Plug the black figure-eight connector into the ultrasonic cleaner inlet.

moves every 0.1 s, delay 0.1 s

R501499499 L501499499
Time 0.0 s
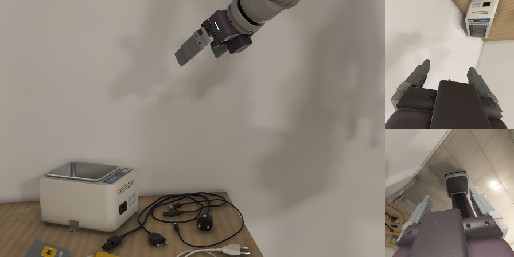C512 R656547465500600501589500455094e664440417 L501511454445550567429514431094e566422406

L501500499499500499500
L501502500498500498500
Re500500499 L501506501496498494500e495496505
Re500501499 L502511503494496490500e493494508
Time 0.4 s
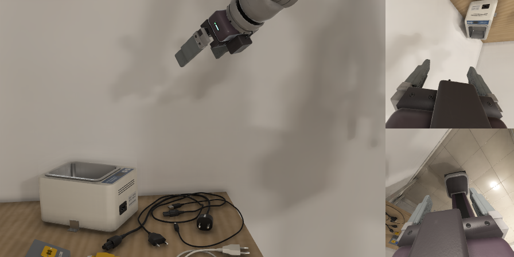C512 R656546465500600501589500455094e664440417 L501513455446555564430514430094e566421407

L502517505493492485500
L502521506492487480500
L502524506493480477500
L502527507494474476500
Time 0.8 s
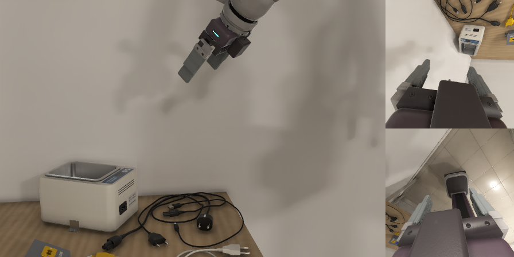C512 R656547465500600501589500455094e664440417 L501524458455578544456524413094e562420413

L502529509495467476500
L502529509496461478500
Re500500501 L503529508497457481500e495529525
Re500500502 L503529507496454485460e493532526
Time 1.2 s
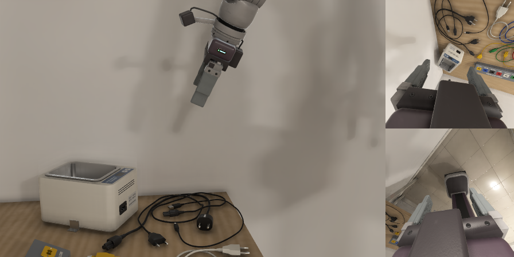C512 R656546466500600501589500455094e664440417 L502536461464591518512524404094e557428424

L501528507497454491460
L501528509499454495460
L500528509503455499483
L499528509507456502500
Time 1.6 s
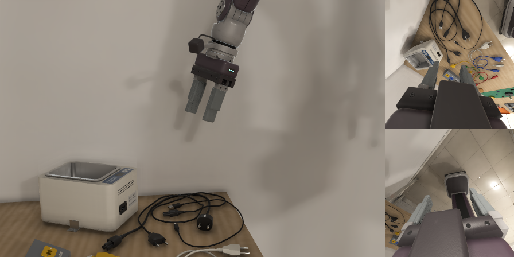C512 R656547465500600501589500455094e664439417 L502548466469595493572519434044e553442436

L499528510511457504500
L499528510514458504500
L498528510516458505500
L497528510516457505500
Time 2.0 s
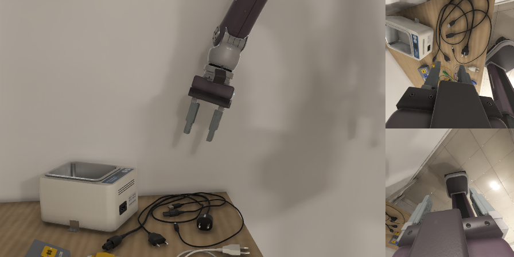C512 R656547465500600501589500455094e664439417 L501561471469595490595531494044e550454442

L497529510516457505500
L497529510516457504500
L497529509516456504500
L496529508516456505500
